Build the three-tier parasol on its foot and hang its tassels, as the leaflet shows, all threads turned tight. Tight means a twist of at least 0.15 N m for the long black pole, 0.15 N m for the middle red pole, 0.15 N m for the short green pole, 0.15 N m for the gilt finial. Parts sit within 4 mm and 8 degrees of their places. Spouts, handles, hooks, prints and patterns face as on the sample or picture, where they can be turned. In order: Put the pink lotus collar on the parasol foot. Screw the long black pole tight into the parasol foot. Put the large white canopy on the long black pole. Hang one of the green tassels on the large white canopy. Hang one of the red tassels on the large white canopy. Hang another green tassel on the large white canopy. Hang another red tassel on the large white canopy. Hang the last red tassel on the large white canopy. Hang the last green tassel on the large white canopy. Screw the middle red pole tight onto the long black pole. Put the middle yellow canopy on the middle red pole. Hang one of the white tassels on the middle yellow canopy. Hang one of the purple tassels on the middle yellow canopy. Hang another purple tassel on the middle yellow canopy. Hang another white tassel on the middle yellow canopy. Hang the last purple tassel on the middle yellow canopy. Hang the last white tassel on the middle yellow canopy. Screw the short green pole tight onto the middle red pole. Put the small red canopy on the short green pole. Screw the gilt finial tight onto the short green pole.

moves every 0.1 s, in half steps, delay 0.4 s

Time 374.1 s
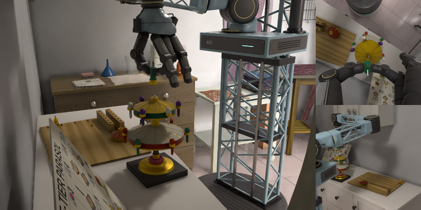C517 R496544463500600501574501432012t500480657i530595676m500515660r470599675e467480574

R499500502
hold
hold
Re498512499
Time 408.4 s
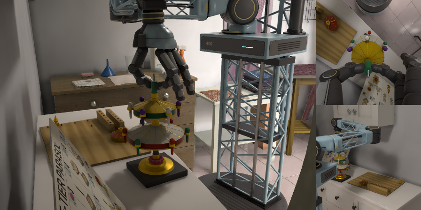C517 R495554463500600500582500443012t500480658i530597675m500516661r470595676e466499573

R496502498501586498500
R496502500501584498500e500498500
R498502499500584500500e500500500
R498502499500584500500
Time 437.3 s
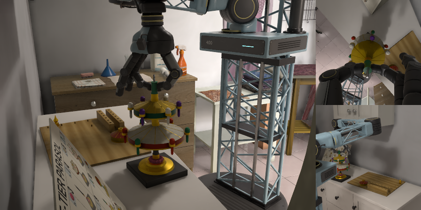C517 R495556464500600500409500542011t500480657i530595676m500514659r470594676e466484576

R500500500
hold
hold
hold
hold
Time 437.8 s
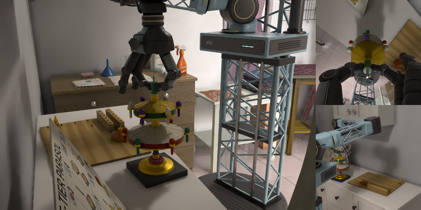C517 R495556464500600499417500556011t500480657i530595676m500514659r470594676e467482576

R494500499500500500500
R492500498500502500500t500512494i500503499m500483490r500503499
Rt500518489m500474482
R495500497501502498500t500519489i500501499r500501500
R495502497501502498500t500520489i500498500m500473481
R496504498501504498500r500498501
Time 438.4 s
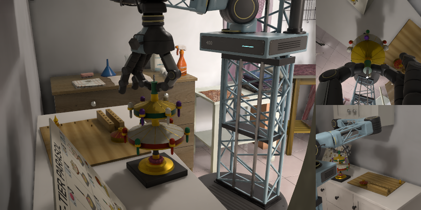C517 R495556464500600499418500557010t500480657i530595676m500514659r470594676e467482576

R496506498500508500500i500499501m500472481
R494506499500512500500
R494506499501512498500
R494506499499512497500e498508504
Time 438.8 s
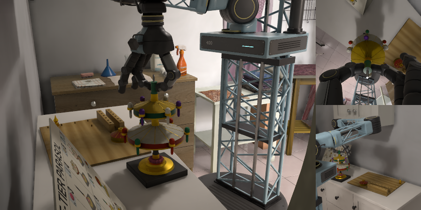C517 R495556464500600500419500558010t500481657i530595676m500514659r470596676e467482575

hold
hold
hold
R494504499501502498500
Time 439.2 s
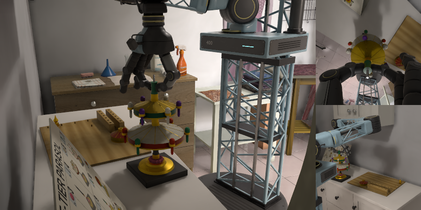C517 R495556464499600500423499564010t500481657i530595676m500514659r470595676e467481575

R494502499t500515492m500478487
Rt500505497m500492496
R494502499501498498500t500499500m500499500
Rm500501500
R495502497501496498500
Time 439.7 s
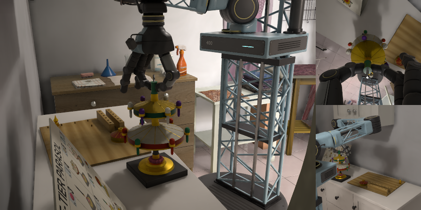C517 R495556464499600500424500565010t500481657i530595676m500514659r470595676e467481576

Rt500500499m500501500
R497500501500496500500t500498500m500503500
Rt500494500i500510495m500509500r500510495
R497500501t500490500i500517491m500511500r500517491
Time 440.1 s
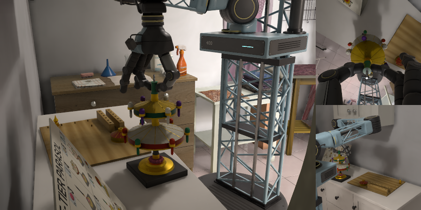C517 R495556463500600500424500565014t500478658i530595676m500515659r470595676e467481575

Rt500490500i500517490r500517490
Rt500496500i500515490m500504501r500515489
Rt500501501i500512491r500512490
Rt500503500i500510492r500510492
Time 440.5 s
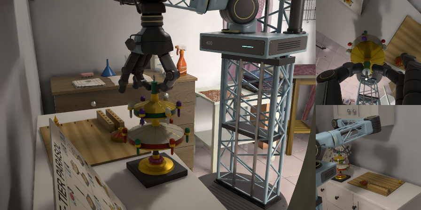C517 R495556463500600500423500563023t500474658i530600674m500521659r470601674e467481575

Rt500502500
Ri500503497r500503497
Ri500502498r500501499
R500490500i500502498r500501499
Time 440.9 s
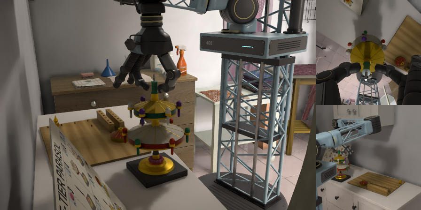C517 R494556463500600500423500563034t500470658i530621660m500527660r470621660e467481575

R500472500e501492503
R500448500e503482504
R499432502e505470503
R506434510500496500500t500504500m500496500e504466514
R518454530500488500500t500505500m500495500e500476525
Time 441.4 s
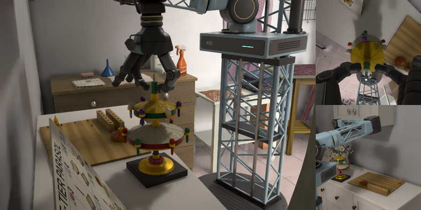C517 R495556463500600500422500563033t500470658i530622659m500527660r470624657e467481575

R530494550500480500500t500501500m500499500e493498537
R537536561501478498500t500503499i500501499m500494498r500498502e488516548
R535570560501478498500t500499500i500502498m500499500r500501500e486534542
R529584548501482498500m500499500e486544534
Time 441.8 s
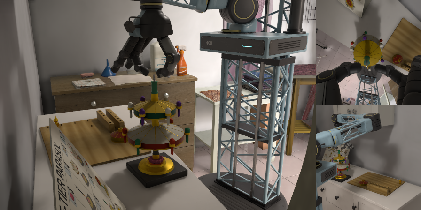C517 R495544464500600500422500563032t500471658i530622659m500526660r470624657e468475577

R518576530500488500500t500504499i500501499m500494498r500497503e490542518
R508558514500494500500t500501500i500503497m500501500r500499500e494532506
R503534504t500502501i500505496m500502501
R500516500t500500501r500502498
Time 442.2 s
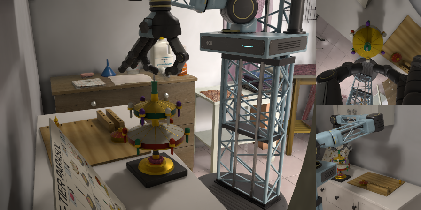C517 R501549475500600500414500551023t500474657i530622660m500521659r470624657e466477585

Ri500503497
hold
hold
hold
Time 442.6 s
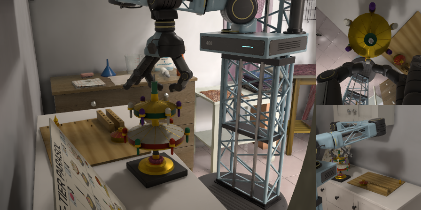C517 R504561479500600500411500546022t500475658i530622660m500520659r470623658e464484588

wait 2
R503510499
R504520500
R504528500e498518495
R502528501e498520495
R503520499
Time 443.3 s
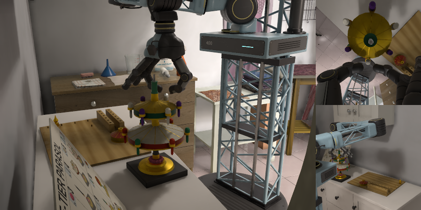C517 R504562479500600500411500546023t500475658i530625657m500522660r470625657e464484588

R505510496
R507502495
R507500495
R506500497
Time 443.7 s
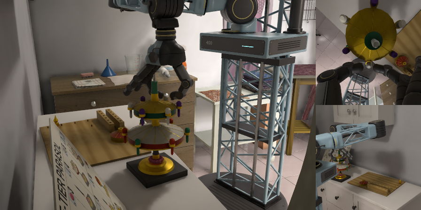C517 R504568479500600500411500546023t500475658i530625657m500522660r470625657e464488587

hold
hold
hold
Rm500498499
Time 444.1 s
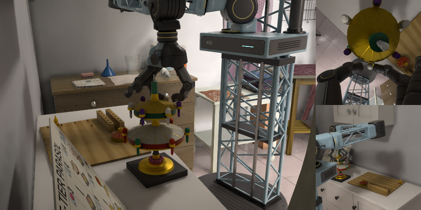C517 R505568478500600500411500546024t500475658i530625657m500523660r470625657e464488586

hold
hold
Rm500497499
R503502499
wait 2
R503500499m500496499
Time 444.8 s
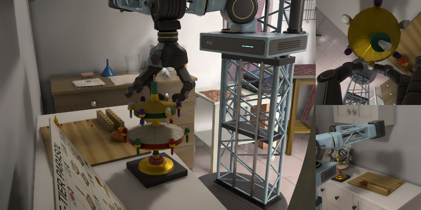C517 R506568478500600500411500546025t500475658i530625657m500523661r470625657e464488585

hold
Rm500496498
Rm500495498
hold
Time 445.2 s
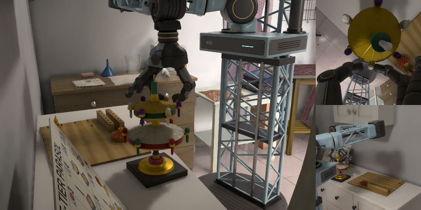C517 R506568478500600500411500546025t500475658i530625657m500523661r470625657e464488585

hold
R504500497
R506500497m500494498
hold
Rm500493497
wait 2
Rm500492497
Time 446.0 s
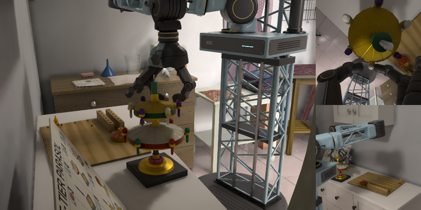C517 R506568478500600500411500546026t500475658i530625657m500524661r470625657e464487585

Rm500492496
Rm500491496
hold
Rm500491496
R503500499
R500500500m500490496
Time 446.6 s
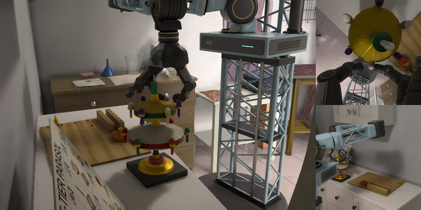C517 R506568478500600500411500546026t500475658i530625657m500524661r470625657e464487585

R497500501
R496500503m500491496
R496500503m500492496
hold
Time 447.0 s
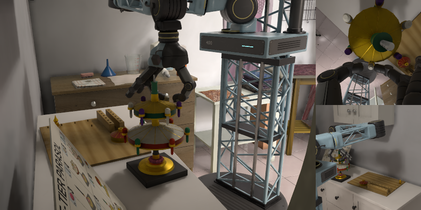C517 R506568478500600500411500546025t500475658i530625657m500523660r470625657e464487585

Rm500495497
hold
Rm500496497
Rm500497498
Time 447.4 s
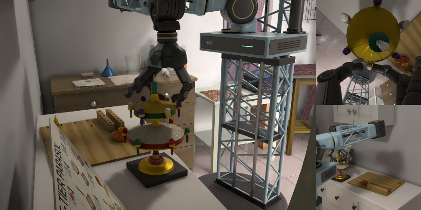C517 R505568478500600500411500546021t500475658i530625657m500520659r470625657e464487586

hold
Rm500498498
hold
Rm500500499
R499498502t500496500m500504500
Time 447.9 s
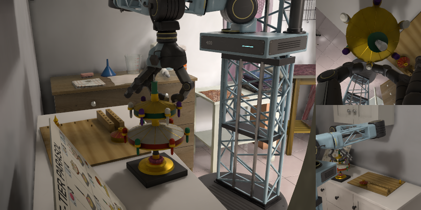C517 R505568478500600500411500546021t500475658i530625657m500519659r470625657e464487586

R496498503t500495500m500506500
R494496503m500506501e498506508
R494492503m500504501
R496482503m500502501
R500468500
R500454500e503476504
R495448504500498500500e502476508
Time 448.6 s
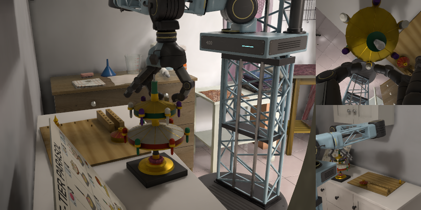C517 R504568479500600500411500546031t500471658i530625657m500525659r470625657e464488587

R476466523500494500500e499486531
R455490546500492500500e495498559
R438524564501490498500e493518576
R432546570501488498500e493532585
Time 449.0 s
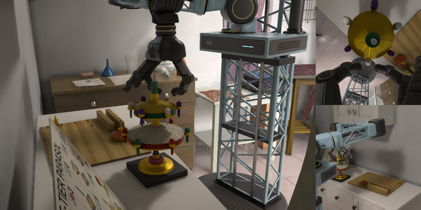C517 R504561479500600500411500546033t500470658i530625657m500526660r470625657e464483588

R433562568500488500500e495540579
R437568566500490500500e498540574
R438572564501490503500e500540571
R439576562499490502500e504538568
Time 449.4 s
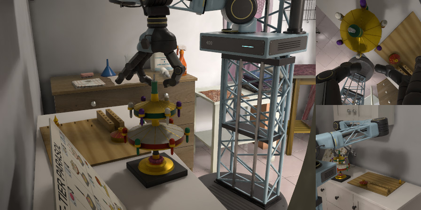C517 R495561489500600500408500540033t500470658i530625657m500526660r470625657e463486602

R441576561500490500500e506538565
R440576563500490500500e508538561
R440576560499490502500e509540562
R441578561501490503500e510538558
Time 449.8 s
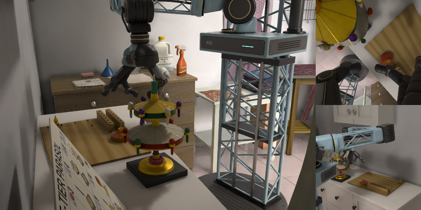C517 R483573500500600500406500534033t500470658i530625657m500526660r470625657e463492614

R447576555502492501500
R455570546500492500500e510536540
R472560530e507532524
R487546516499498502500e504528509
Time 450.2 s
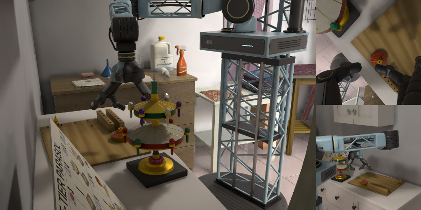C517 R471588513501600500404501526033t500470658i530625657m500526660r470625657e464500627

R498524504
hold
R500500500
hold
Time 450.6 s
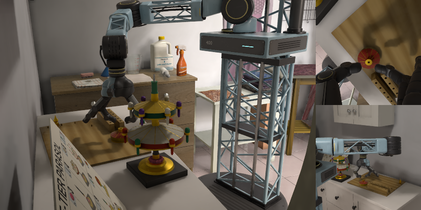C517 R462603522501600500402501521033t500470658i530625657m500526660r470625657e466508635

hold
hold
hold
R501508498
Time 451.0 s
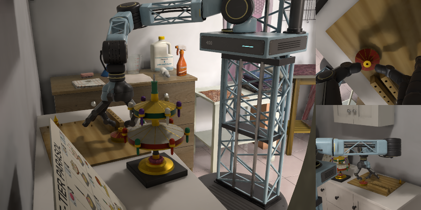C517 R461606523500600500402500521033t500470658i530625657m500526660r470625657e467510635

R504518497
R504522497
R500518500
R499510502
hold
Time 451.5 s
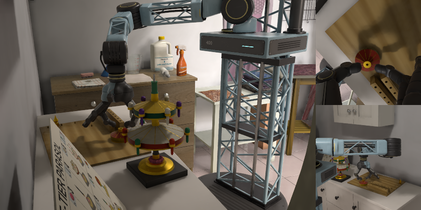C517 R462608523500600500402500521033t500470658i530625657m500526660r470625657e466510635

hold
Rt500505500m500497501
Rt500506500m500496501
Rt500506500m500495500
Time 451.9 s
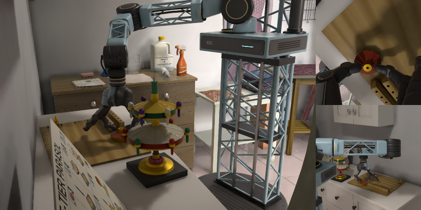C517 R462610523500600500402500521033t500470658i530625657m500526660r470625657e466511634

Rm500495500
Rt500503500m500495500
Rt500503500m500495500
Rt500503500m500495500
Rt500500498i500499501m500498498r500498502
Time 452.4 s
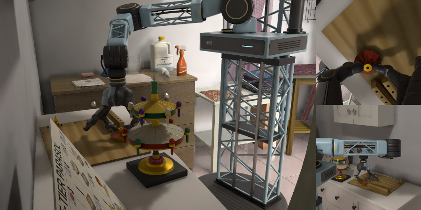C517 R462610523500600500402500521022t500476658i530625657m500521660r470625657e466511634

Rt500501498i500493506m500496498r500493506
Rr500493506
Rt500503499i500492506m500495499r500492506
Ri500492506r500492506
Ri500492506r500492506
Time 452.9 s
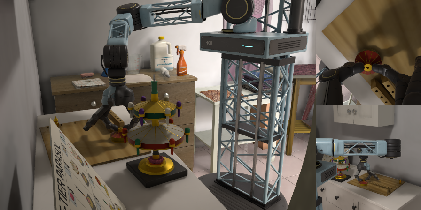C517 R462610523500600500402500521018t500477659i530624657m500518661r470625657e466511634

Ri500492505r500492505
hold
Ri500496502r500496502
hold
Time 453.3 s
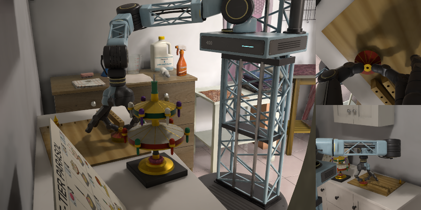C517 R462610523500600500402500521017t500477658i530615664m500517660r470615665e466511634

R500498500
hold
R500492500
R500470500e500488500
R500444500e500472504
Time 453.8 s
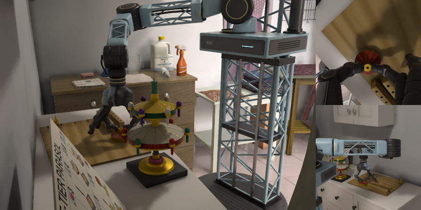C517 R462610523500600500402500521017t500477658i530607670m500517660r470606670e466511634

R500418500
R501400498e499446506
R505390491500502500500
R511394481501506498500e499446490
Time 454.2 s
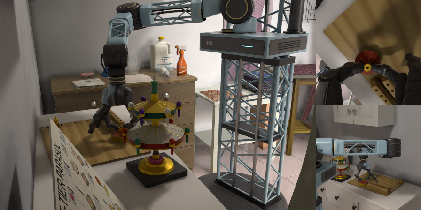C517 R462608523500600500402500521016t500478658i530607670m500517660r470606670e466510634

R522406460503510499500e493452467
R534416439501512498500e489460444
R539422428500514500500e489456432
R540424426500518500500e491458429
